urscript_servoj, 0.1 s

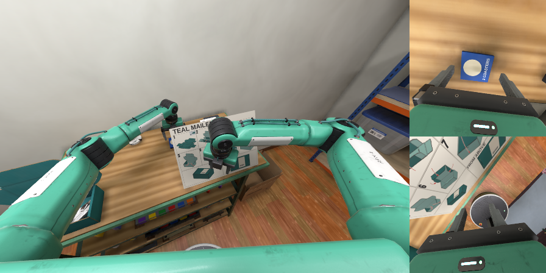R joints 78 30 -83 126 78 -101 118, 428 -78 189, 8 -6 -100, -40 -92 2, 54. L joints 69 19 -73 59 68 -87 51, 742 147 65, 1 -1 -100, 23 -97 1, 110. Torso joints 718. Base. Camera 138 -4 662, 70 -3 -71, -5 -100 0
servoj([1.3621, 0.5260, -1.4482, 2.2060, 1.3545, -1.7562, 2.0596]) # right
rq_move(129) # right
servoj([1.2058, 0.3252, -1.2715, 1.0289, 1.1821, -1.5254, 0.8892]) # left
rq_move(1) # left
set_torso([0.718])
set_base([0.000, 0.000, 0.0000])

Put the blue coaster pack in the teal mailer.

servoj([1.1803, 0.3274, -1.2739, 1.0257, 1.1687, -1.5016, 0.8856]) # left
set_base([0.000, 0.000, -0.0002])
